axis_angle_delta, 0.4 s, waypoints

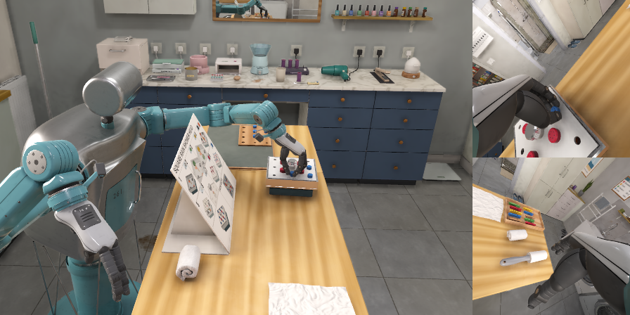R 465 -553 1073, 0 0 -100, 87 -50 0, 96, tips 15 -12 123, 21 106 124, 4 106 125. L 702 213 922, 1 0 -100, -100 -1 -1, 8, tips 16 -35 124, 24 -57 125, 5 -58 124. Base. Camera 836 -1047 1588, -23 87 -44, 97 26 1

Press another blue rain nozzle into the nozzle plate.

right position: 0.1 0.0 -0.1
left position: -0.1 0.3 -2.2; rotation: 0.01 0.05 -1.00 7.8; gripper: 0.0; thumb: 0.2 -2.3 -0.9; index: -0.3 1.2 -0.5; middle: 0.0 1.1 -0.5
